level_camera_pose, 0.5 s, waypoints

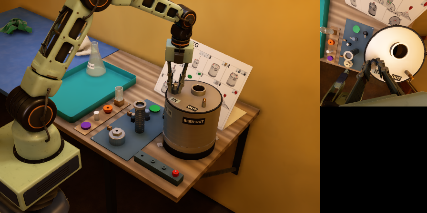R 92 768 1160, -2 100 1, 100 2 -7, 22. Base. Camera 1813, 3 60 80, 100 -5 0
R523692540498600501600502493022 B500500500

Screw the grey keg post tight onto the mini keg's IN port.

R523692540497600500600503492044
